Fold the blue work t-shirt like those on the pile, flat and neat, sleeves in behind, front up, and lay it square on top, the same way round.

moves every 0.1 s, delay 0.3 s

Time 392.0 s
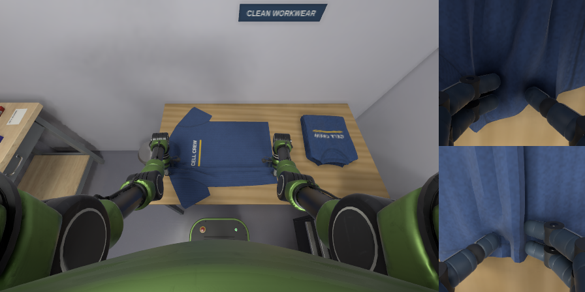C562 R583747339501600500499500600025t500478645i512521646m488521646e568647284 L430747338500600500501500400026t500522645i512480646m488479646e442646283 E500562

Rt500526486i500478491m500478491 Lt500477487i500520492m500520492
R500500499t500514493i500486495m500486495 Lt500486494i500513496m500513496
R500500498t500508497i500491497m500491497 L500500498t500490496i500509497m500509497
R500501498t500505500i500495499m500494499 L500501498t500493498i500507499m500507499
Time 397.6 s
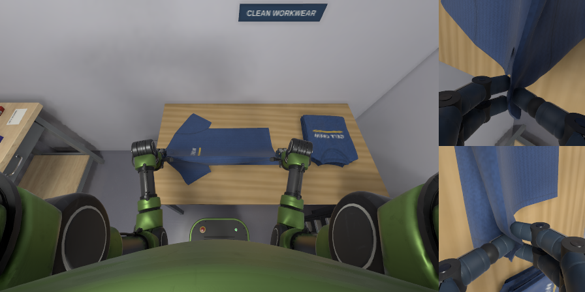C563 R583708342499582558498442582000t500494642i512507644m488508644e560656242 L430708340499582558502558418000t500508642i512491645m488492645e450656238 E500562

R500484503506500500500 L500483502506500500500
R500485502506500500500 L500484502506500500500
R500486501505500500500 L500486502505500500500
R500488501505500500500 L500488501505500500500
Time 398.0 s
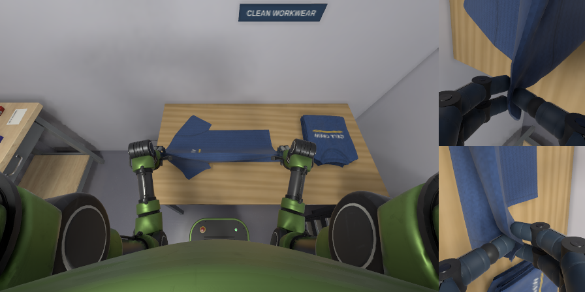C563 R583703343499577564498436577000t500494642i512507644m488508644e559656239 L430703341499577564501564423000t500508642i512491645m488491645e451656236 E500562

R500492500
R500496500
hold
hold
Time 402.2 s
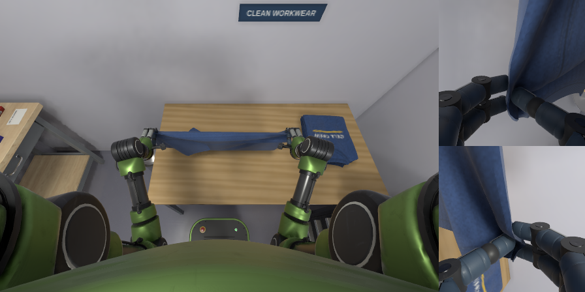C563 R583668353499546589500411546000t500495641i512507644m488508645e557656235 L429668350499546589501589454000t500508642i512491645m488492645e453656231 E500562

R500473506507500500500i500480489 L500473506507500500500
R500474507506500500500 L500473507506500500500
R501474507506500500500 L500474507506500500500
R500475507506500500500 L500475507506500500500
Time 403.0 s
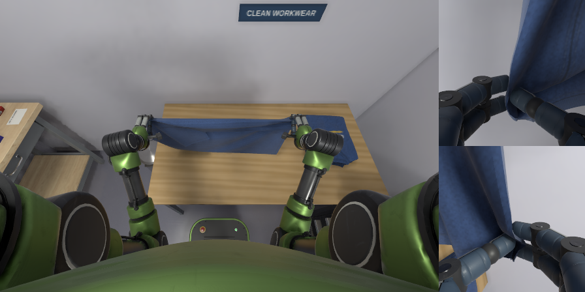C563 R583650358499532595500405532000t500495641i512507644m488508645e559656239 L429650356499532595501595468000t500507641i512491645m488491645e451656236 E500562

R500477507504500500500 L500477507505500500500
R501478506504500500500 L500478506504500500500m500522488
R500479505504500500500 L500479505504500500500
R500480504504500500500 L500480504504500500500
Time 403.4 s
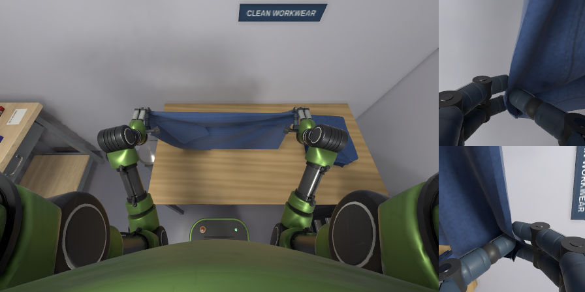C563 R583642361499526596500404526000t500495641i512507644m488508645e560656243 L429642359499526596500596474000t500506641i512491646m488491645e450656240 E500562

R500481504504500500500 L500481504504500500500
R500482504503500500500 L500482504
R500484504503500500500 L499483504503500500500
R500485504503500500500 L499485504
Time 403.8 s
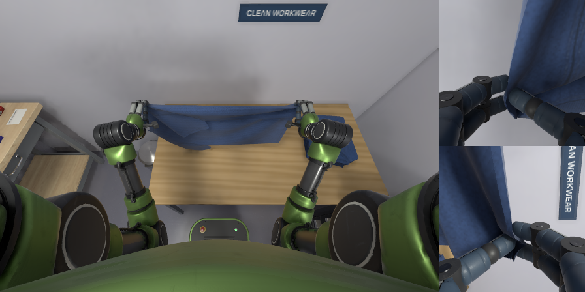C563 R583635363499522598500402522000t500495641i512507644m488508645e561656247 L429635361499522598500598478000t500505641i512491646m488491645e449656243 E500562

R500487503 L499487503502500500500
R501490501
hold
L500498499
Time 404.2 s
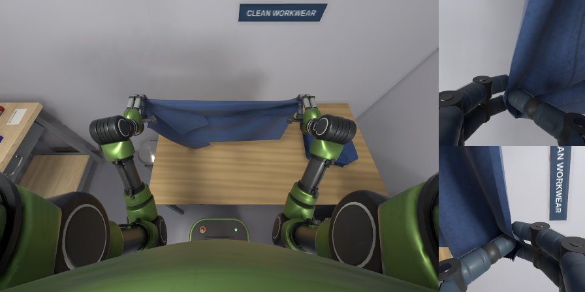C563 R583629365499519598500402519000t500495641i512507644m488508645e562656250 L429629363499519598500598481000t500505640i512491646m488491645e448656247 E500562

R500499499
hold
hold
hold
hold
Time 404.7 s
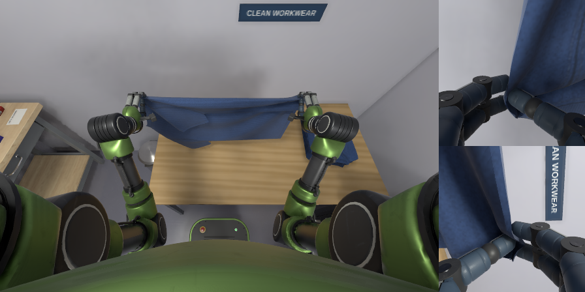C563 R583627366499518598500402518000t500495641i512507644m488508645e563656252 L429627363499518598500598482000t500505640i512491646m488491645e447656249 E500562

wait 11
R500499503 L500499503500500501500
R500498508 L500498508
R500498512499500500500 L500498512499499501500
R500498514498500500500 L500498514
R500498515 L500498515498500500500
R500498515498500500500 L499498515498500500500
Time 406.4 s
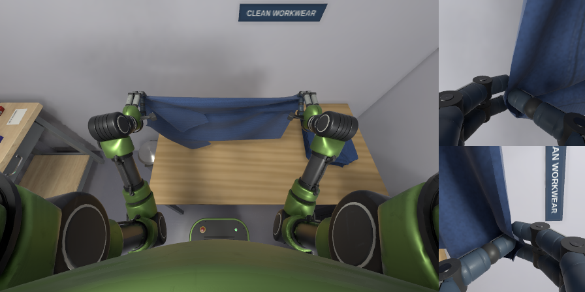C563 R583627367499518598500402518000t500495641i512507644m488508645e563656253 L429627365499518598500598482000t500505640i512491646m488491645e447656250 E500562

R500498515498500500500 L499498515497500500500
R500498516497500500500 L499498516497500500500
R500499517497500500500 L499498517497500500500
R500499517497500500500 L500499517497500500500
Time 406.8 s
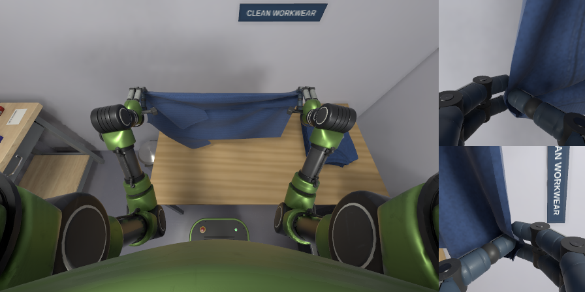C563 R583626371499519598500402519000t500495641i512507644m488508645e565655259 L429626369498519598500598481000t500505640i512491646m488491645e446655256 E500562

R499501517496500500500 L500501517497500500500
R500503517496500500500 L500503517496500500500
R500506517496500500500 L500507517496500500500
R500510516495500500500 L500510516495500500500
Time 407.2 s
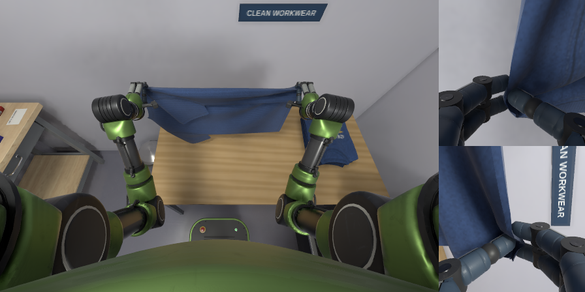C563 R583626378499523597500403523000t500495641i512507644m488508645e566653266 L429626376498523597500597477000t500505640i512491646m488491645e444654263 E500562

R500513516495500500500 L500514516495500500500
R500515516494500500500 L499515516494500500500
R500516517495500500500 L499516517494500500500
R500516517494500500500 L500516517494500500500
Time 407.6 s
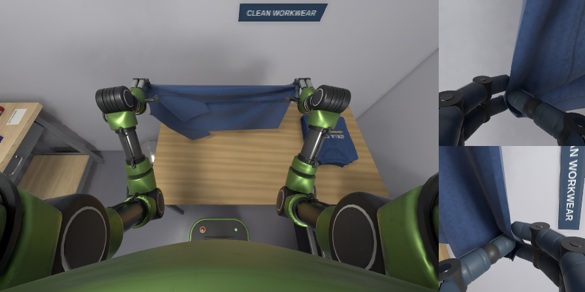C563 R583629384499528596500404528000t500495641i512507644m488508645e567651272 L429629382498528596500596472000t500505640i512491646m488491645e444652269 E500562

R500516517495500500500 L500516517495500500500
R500516517495500500500 L500517517495500500500
R500517516495500500500 L499517516495500500500
R500517516495500500500 L499518516495500500500
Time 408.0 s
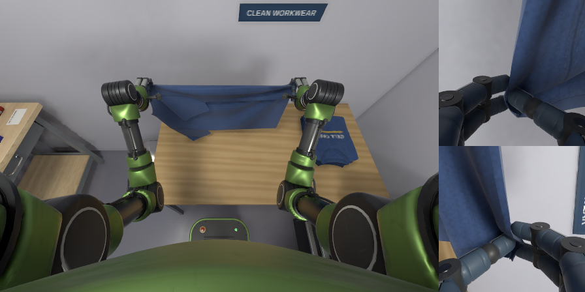C563 R583634391499534594500406534000t500495641i512507644m488508645e568650276 L428634388498535594500594465000t500505640i512491646m488491645e443650274 E500562

R500519516494500500500 L499518516495500500500
R500519516494500500500 L500519516494500500500
R500519516495500500500 L500519516494500500500
R500519516495500500500 L500519516495500500500
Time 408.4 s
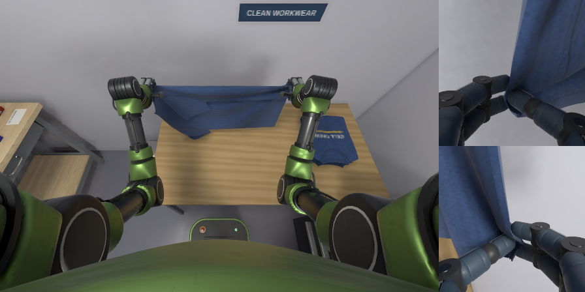C563 R583641397499540591500409540000t500495641i512507644m488508645e568648281 L428641395498540591500592460000t500505640i512491646m488491645e443648279 E500562

R500520516495500500500 L500520516495500500500
R500520515495500500500 L500519515495500500500
R500520515495500500500 L500519515495499500500
R499520515495500500500 L499519515495499500500
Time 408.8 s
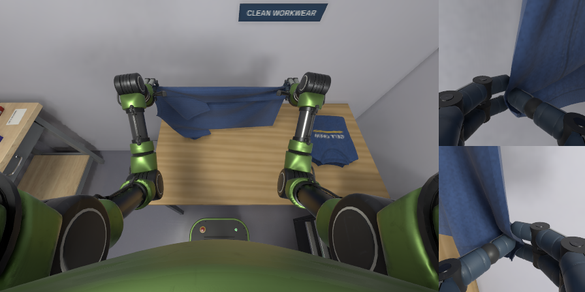C563 R582648403499546589500411546000t500495641i512507644m488508645e569645285 L428648401499546589500589454000t500505640i512491646m488491645e442646283 E500562

R499519515495500500500 L499520515495500500500
R500519515495500500500 L499519515495500500500
R500518514496500500500 L499518515496500500500
R500518514496500500500 L500517514496500500500
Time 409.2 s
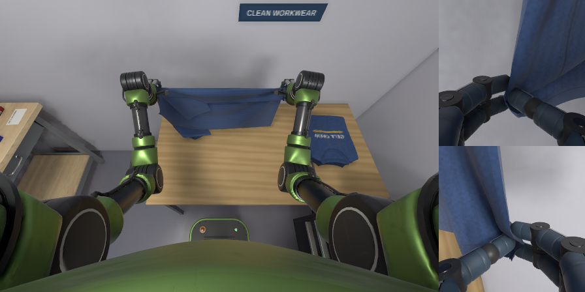C563 R582655409499552586500414552000t500495641i512507644m488508645e569643290 L428655406498552586500586448000t500505640i512491646m488491645e442643288 E500562

R500517514496500500500 L500518513496500500500
R500517513496500500500 L500517513496500500500
R500516513496500499500 L500517513496500500500
R500516512496500499500 L500516513497500500500
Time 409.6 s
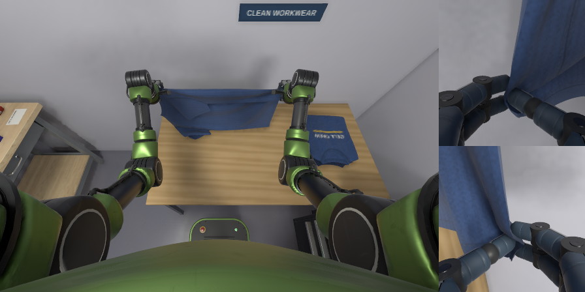C563 R582662414498556583500417556000t500495641i512507644m488508645e569639295 L428662412498556583500583444000t500505640i512491646m488491645e441640293 E500562

R500515512497500500500 L500516512497500500500
R500515511497500500500 L499515511497500500500
R500514511497500500500 L499514510497500500500
R500513510497500500500 L500513510497500500500
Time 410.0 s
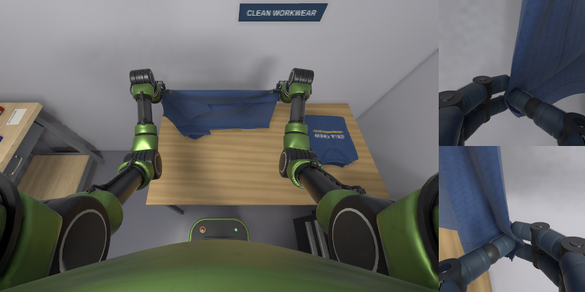C563 R582669419499560580499420560000t500495641i512507644m488508645e569635300 L428669417498560580500580440000t500504640i512491646m488491645e441636298 E500562

R500513510497500500500 L500513510497500500500
R500512509 L500512509497500500500
R500511508498500500500 L500511508
R500510507498500500500 L500510507498500500500
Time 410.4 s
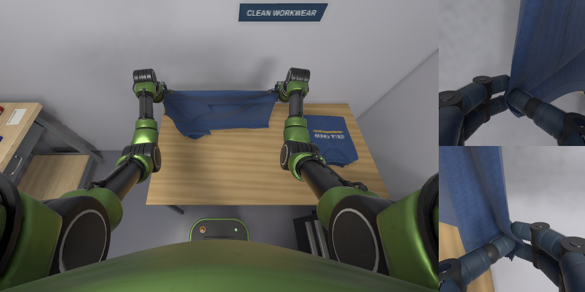C563 R582674423499563578499422563000t500495641i512507644m488508645e570631305 L428674421499563578500578437000t500504640i512491646m488491645e441632303 E500562

R500509506498500500500 L500509507498500500500
R500508506498500500500 L499508505498500500500
R500505503 L500505503
hold
